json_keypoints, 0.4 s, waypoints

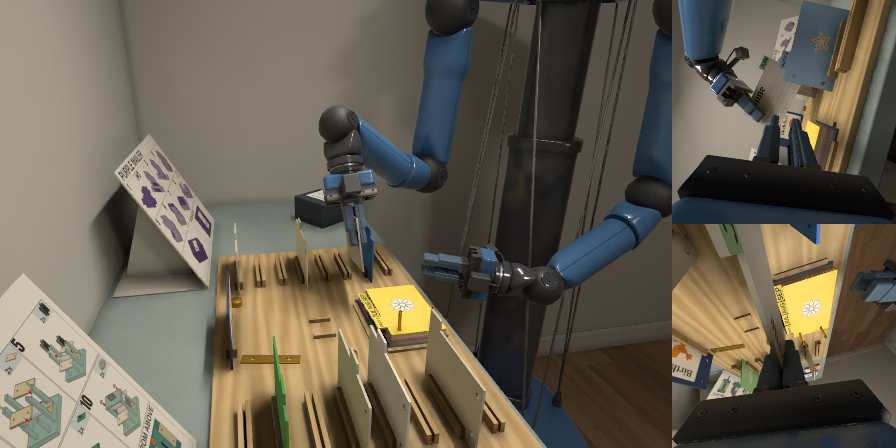R 459 -242 158, 33 38 -86, -62 78 11, 7. L 357 -134 88, 35 -93 12, 2 -12 -99, 16. Base. Camera 1171 103 489, -82 -45 -36, -49 87 1
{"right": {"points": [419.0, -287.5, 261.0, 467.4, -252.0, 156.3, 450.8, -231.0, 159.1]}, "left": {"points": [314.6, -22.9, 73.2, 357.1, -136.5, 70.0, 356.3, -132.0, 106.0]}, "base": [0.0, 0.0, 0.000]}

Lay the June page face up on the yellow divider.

{"right": {"points": [501.7, -220.4, 292.3, 532.8, -142.2, 206.2, 520.9, -129.3, 215.9]}, "left": {"points": [415.8, 68.8, 89.7, 434.1, -49.0, 112.2, 421.6, -39.2, 144.8]}, "base": [0.1, 0.2, 0.000]}
